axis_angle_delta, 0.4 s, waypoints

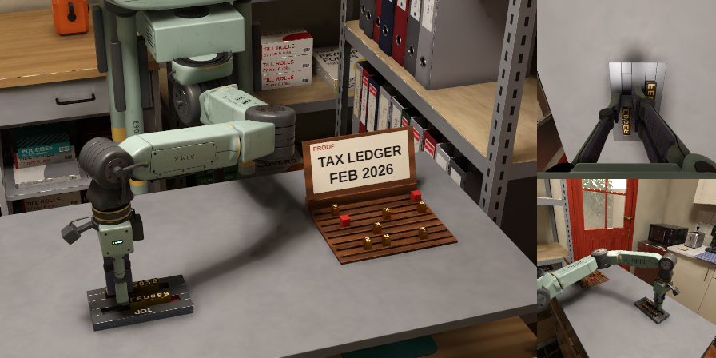R 724 -298 60, 5 0 -100, -100 6 -5, 16. Base. Camera 1943 -467 998, -81 29 -51, 34 94 0

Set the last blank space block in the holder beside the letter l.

position: 0.0 0.0 -0.9; rotation: 0.61 -0.79 0.07 0.3; gripper: 1.2
base: 0.0 0.0 0.0
